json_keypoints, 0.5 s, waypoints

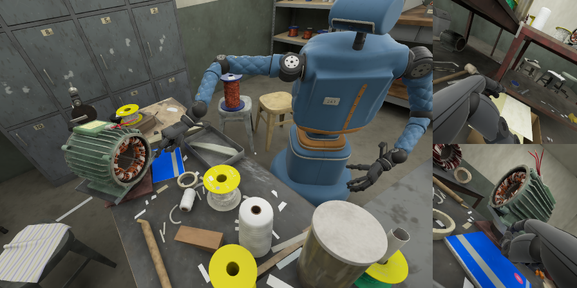R 548 -748 806, 35 -32 -88, 65 -59 48, 0, tips 36 77 94, 29 108 121, 6 40 65, -13 38 60. L 385 52 546, -19 -86 -48, -98 20 4, 96, tips 17 13 122, 29 -106 123, 6 -107 125, -18 -107 121. Camera 1133 -390 1369, -74 -19 -64, -17 98 -10
{"right": {"points": [505.7, -708.8, 911.9, 541.3, -741.6, 801.6, 554.3, -753.4, 811.1], "thumb": [35.6, 76.9, 94.3], "index": [29.3, 107.9, 121.2], "middle": [5.6, 40.2, 64.9], "ring": [-13.0, 37.9, 59.6]}, "left": {"points": [408.8, 154.3, 603.6, 328.6, 63.2, 548.5, 442.2, 40.1, 543.5], "thumb": [16.8, 12.6, 122.0], "index": [29.1, -105.9, 123.5], "middle": [5.6, -106.9, 124.6], "ring": [-18.0, -107.0, 121.0]}}

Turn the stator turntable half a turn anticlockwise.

{"right": {"points": [461.2, -763.8, 910.3, 495.7, -796.7, 799.7, 508.5, -808.8, 809.1], "thumb": [35.9, 77.5, 94.3], "index": [29.2, 110.3, 120.7], "middle": [5.6, 40.1, 65.3], "ring": [-12.8, 37.9, 59.5]}, "left": {"points": [409.0, 154.2, 603.6, 328.9, 63.1, 548.5, 442.5, 40.1, 543.4]}}
